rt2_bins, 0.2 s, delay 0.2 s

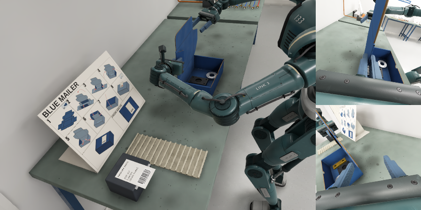R 570 -228 181, 48 79 -39, 84 -54 -7, 76. L 554 95 181, -3 -97 -26, -100 3 0, 6. Base. Camera 195 972 773, 37 -65 -67, -91 -40 -11

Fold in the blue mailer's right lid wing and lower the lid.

0 135 127 128 131 123 136 80 128 128 128 128 128 128 255 128 128 128
